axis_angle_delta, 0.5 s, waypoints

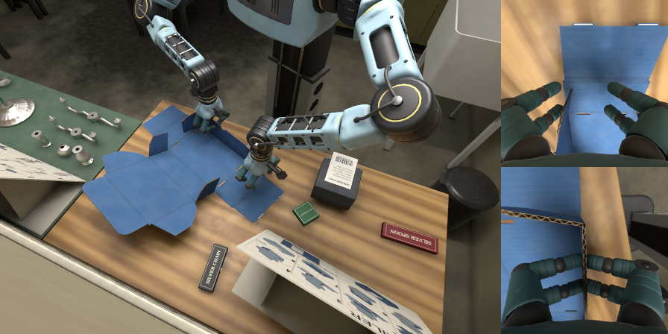R 283 -59 35, 1 0 -100, -100 1 -1, 0, tips 19 -8 106, 19 6 103, -19 6 104, -19 -7 103. L 325 192 40, 0 -8 -100, 100 -1 0, 58, tips 19 37 119, 19 -37 119, -19 -37 119, -19 36 119. Base. Camera 662 478 776, -40 -37 -84, -69 73 0

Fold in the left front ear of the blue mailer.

right position: 0.0 0.0 -0.3; rotation: 0.06 0.84 0.54 0.3; thumb: 0.0 0.2 0.0; index: 0.0 -0.9 -0.6; middle: 0.0 -0.9 -0.8; ring: 0.0 0.9 -0.7
left position: 4.4 -5.2 -1.0; rotation: -0.98 -0.15 0.13 0.7; thumb: 0.0 0.0 0.0; index: 0.0 -0.1 0.0; middle: 0.0 0.1 0.0; ring: 0.0 0.0 0.0
base: 0.0 0.0 0.0
